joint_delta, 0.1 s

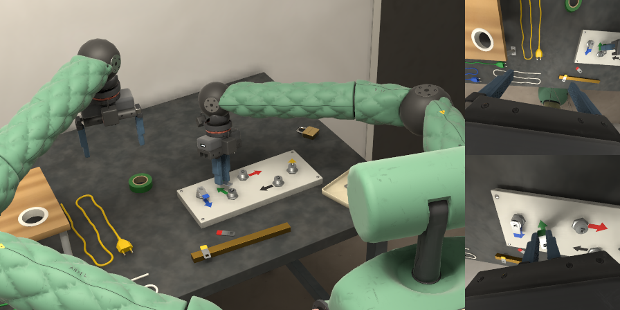R joints 93 12 -96 72 107 -89 30, 855 105 858, -24 6 -97, 46 -87 -17, 15. L joints 121 57 -105 101 108 -97 43, 753 368 1097, 0 0 -100, 0 -100 0, 110. Torso joints 531. Camera -665 493 2046, 78 -22 -58, -30 -95 -6

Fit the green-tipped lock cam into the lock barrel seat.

R498506499511498503505485
